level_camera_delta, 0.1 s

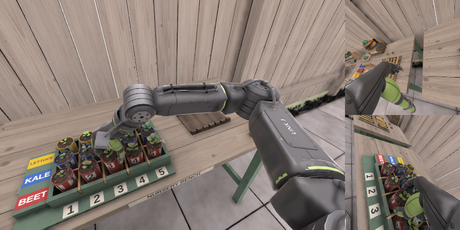R -179 374 284, -3 100 -7, -94 -1 34, 45, tips 17 17 125, 22 77 126, 4 77 126, -10 40 66, -22 39 60. L -555 246 21, 0 100 1, 86 0 -50, 96, tips 15 12 123, 21 -106 124, 4 -106 125, -13 -107 122, -28 -104 102. Base. Head -25 38. Camera 1284, 0 61 79, 100 0 0

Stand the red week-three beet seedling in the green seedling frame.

R500512500500500500485t500503500i500497500m500498500r500500500l501500500 L500500500 B500500500
